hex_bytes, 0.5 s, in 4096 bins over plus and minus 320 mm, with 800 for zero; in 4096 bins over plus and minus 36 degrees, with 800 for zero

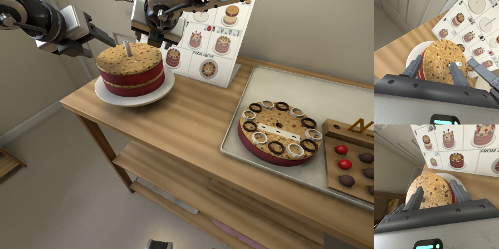R -95 188 489, -30 63 71, 93 36 8, 68. L -237 192 450, 22 65 73, 93 -36 4, 68. Base. Camera 355, 0 74 67, 100 0 0

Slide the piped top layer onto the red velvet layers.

82B9A963380F7B981060C741A0D74F8087E17CC60B800800800
